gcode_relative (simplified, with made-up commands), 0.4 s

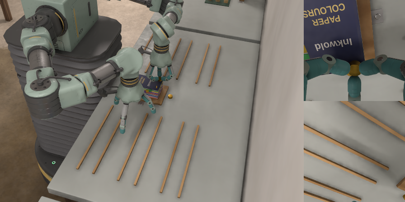R 400 -292 120, 0 1 -100, 1 100 1, 142, tips 0 -82 147, 71 41 147, -71 41 147. L 433 -21 74, 0 0 -100, -33 94 0, 14, tips 0 16 132, 13 -7 132, -13 -7 132. Base. Camera 690 -1065 968, -19 70 -69, 96 29 2

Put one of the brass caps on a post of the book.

T2 G91 G1 X0.7 Y-0.1 Z-0.3 A0.0 B0.0 C-17.2 S0.0
